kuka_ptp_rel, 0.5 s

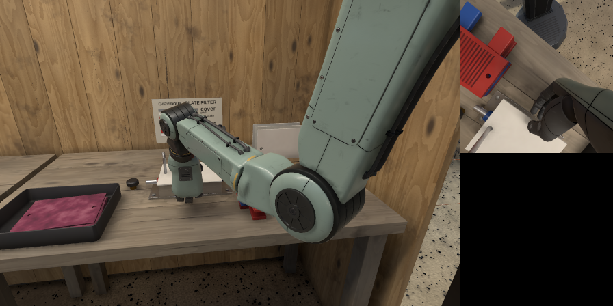R joints 28 6 97 -12 -85 -146, 497 -320 891, 40 -75 -53, -24 47 -85, 14, tips 19 40 148, 28 73 150, 5 73 149, -16 73 145. Torso joints 763. Base. Camera 158 280 1261, 32 -87 -37, -94 -35 0

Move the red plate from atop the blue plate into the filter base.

PTP_REL {A1 -1.86, A2 -3.42, A3 6.85, A4 -0.45, A5 -3.69, A6 2.97}
GRIP(26.5)
SET_thumb({thumb_x 0.1, thumb_y -7.7, thumb_z 0.0})
SET_index({index_x 0.7, index_y 7.4, index_z -0.1})
SET_middle({middle_x 0.0, middle_y 7.7, middle_z 0.0})
SET_ring({ring_x 0.0, ring_y 8.5, ring_z 0.1})
